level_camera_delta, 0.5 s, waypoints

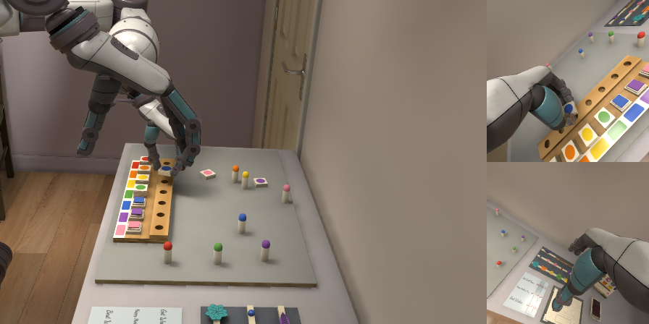R -125 333 705, 0 100 0, 100 0 7, 119, tips 21 -14 152, 30 130 154, 6 130 155. L -146 637 1246, 0 100 0, -97 0 23, 28, tips 21 -32 153, 34 -81 155, 10 -81 155. Base. Camera 722, 3 44 90, 100 -8 0

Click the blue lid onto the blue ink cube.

R500500500500500500500t500500500 L456510410500472500485t501490497i499505498m500504499
